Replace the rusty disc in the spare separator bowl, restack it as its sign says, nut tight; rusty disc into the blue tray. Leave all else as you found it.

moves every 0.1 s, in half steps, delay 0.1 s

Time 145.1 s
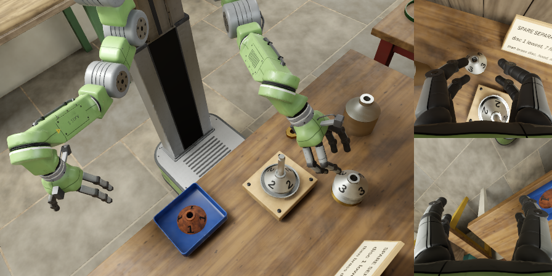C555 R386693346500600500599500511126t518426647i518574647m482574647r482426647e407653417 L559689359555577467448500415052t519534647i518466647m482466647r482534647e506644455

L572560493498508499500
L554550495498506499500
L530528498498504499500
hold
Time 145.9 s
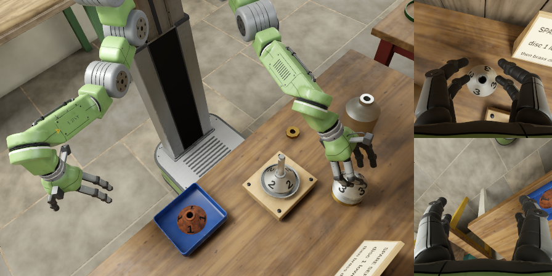C555 R386693346500600500599500511126t518426647i518574647m482574647r482426647e407653417 L573701357553577464444500417052t519534647i518466647m482467647r482534647e512644452

L499530504i500505500m500505500r500495500
L499522504t500498500i500502500m500501500r500499500
L499510504t500495499i500507499m500507499r500493499
L499502504t500498500i500503500m500502500r500497500
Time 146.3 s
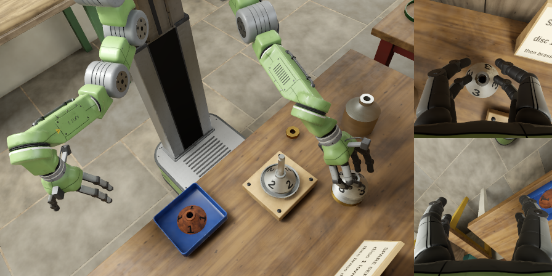C555 R386693346500600500599500511126t518426647i518574647m482574647r482426647e407653417 L573707357553577464444500417042t519529647i518470647m482471647r482530647e512645451

Lt500496499i500505499m500505499r500495499
Lt500501500i500499500m500499500r500501500
Lt500497500i500503500m500503500r500498500
L501500503t500492500i500508500m500507500r500493500
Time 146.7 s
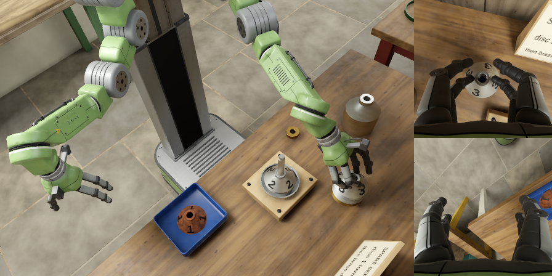C555 R386693346500600500599500511126t518426647i518574647m482574647r482426647e407653417 L573707357553577464444500417036t519526646i518474646m482474646r482526646e512645451

L503502503t500493500i500506500m500506500r500494500
Lt500497499i500506499m500506499r500494499
Lt500499499i500504498m500507498r500493498
Li500504498
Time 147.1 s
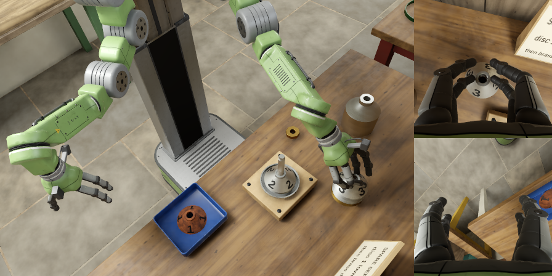C555 R386693346500600500599500511126t518426647i518574647m482574647r482426647e407653417 L573707357553576464444500417020t519519646i518483645m482477647r482523647e513645451

Lm500507498
Lm500507498r500493498
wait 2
L498500506
L498492506
L499478504
L495446502
